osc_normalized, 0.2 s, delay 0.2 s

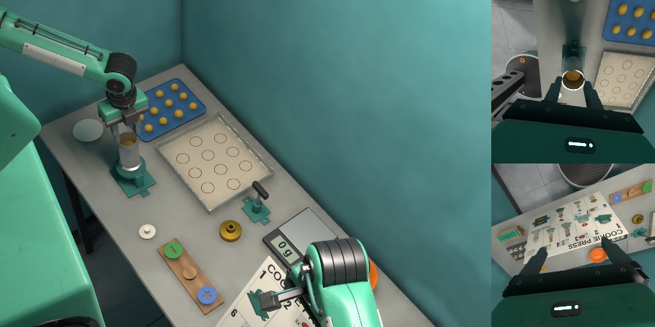R 459 -199 397, 0 0 -100, 0 100 0, 110. L 384 466 199, 0 0 -100, 100 8 0, 44. Base. Camera 131 -398 1281, 35 48 -80, 87 -48 9

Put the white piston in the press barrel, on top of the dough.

[0.000, 0.000, 0.000, 0.000, 0.000, 0.000, -1.00, -0.035, -0.216, -0.034, 0.001, 0.000, 0.247, 0.25, 0.000, 0.000, 0.000]
